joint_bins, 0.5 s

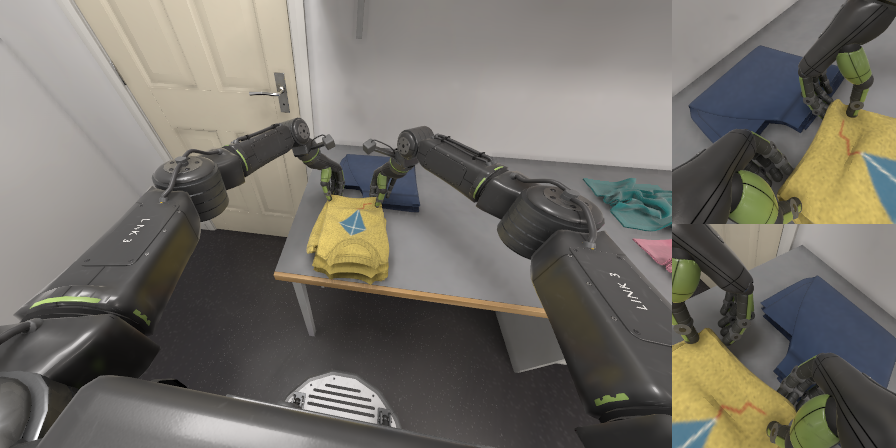R joints 84 10 -89 46 88 -65 25, 629 -33 870, -35 11 -93, 91 26 -32, 26, tips 15 27 124, 21 68 126, 4 68 125, -13 66 122, -28 68 110. L joints 84 16 -92 38 113 -64 -10, 633 101 872, -39 -17 -91, -81 53 24, 26, tips 15 -27 124, 21 -69 126, 4 -68 125, -13 -66 122, -28 -70 110. Torso joints 382. Base. Head 9 49. Camera 103 13 1348, 65 10 -75, 15 -99 0

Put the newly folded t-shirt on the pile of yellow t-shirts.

136 148 108 175 94 171 167 84 127 130 128 127 126 128 128 127 128 128 129 128 129 130 127 137 153 113 182 111 183 144 84 129 126 128 128 130 128 128 129 128 128 125 128 128 127 127 125 128 128 128 128 128
